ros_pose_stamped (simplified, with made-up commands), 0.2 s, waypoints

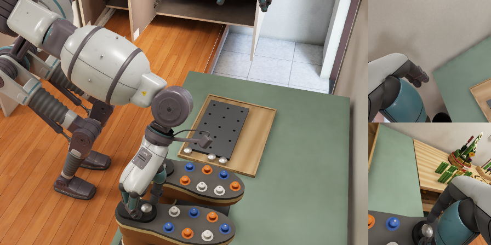R 672 -758 201, 0 0 -100, -49 -87 0, 17, tips 21 31 153, 23 83 155, 9 55 85. L 760 -23 345, 0 0 -100, -100 0 0, 119, tips 22 14 152, 30 -130 154, 6 -130 154. Base. Camera 922 -1331 1052, -19 70 -69, 97 26 0
right_pose: {position: {x: 0.6717, y: -0.7584, z: 0.2012}, orientation: {x: -0.967, y: 0.255, z: 0.001, w: 0.001}}
right_gripper: {position: 0.0174}
right_thumb: {thumb_x: 0.0210, thumb_y: 0.0310, thumb_z: 0.1532}
right_index: {index_x: 0.0231, index_y: 0.0832, index_z: 0.1547}
right_middle: {middle_x: 0.0090, middle_y: 0.0545, middle_z: 0.0850}
left_pose: {position: {x: 0.7604, y: -0.0233, z: 0.3455}, orientation: {x: 0.707, y: -0.707, z: 0.000, w: 0.002}}
left_gripper: {position: 0.1190}
left_thumb: {thumb_x: 0.0215, thumb_y: 0.0136, thumb_z: 0.1519}
left_index: {index_x: 0.0299, index_y: -0.1297, index_z: 0.1536}
left_middle: {middle_x: 0.0058, middle_y: -0.1302, middle_z: 0.1545}
base: {forward: 0.0000, left: 0.0000, turn_left: 0.000}

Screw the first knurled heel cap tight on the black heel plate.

right_pose: {position: {x: 0.6732, y: -0.7592, z: 0.2012}, orientation: {x: -1.000, y: 0.031, z: -0.005, w: -0.001}}
right_gripper: {position: 0.0167}
right_thumb: {thumb_x: 0.0213, thumb_y: 0.0317, thumb_z: 0.1532}
right_index: {index_x: 0.0233, index_y: 0.0830, index_z: 0.1547}
right_middle: {middle_x: 0.0090, middle_y: 0.0543, middle_z: 0.0904}
left_pose: {position: {x: 0.7601, y: -0.0242, z: 0.3460}, orientation: {x: 0.707, y: -0.707, z: -0.001, w: 0.000}}
base: {forward: 0.0001, left: -0.0002, turn_left: 0.000}
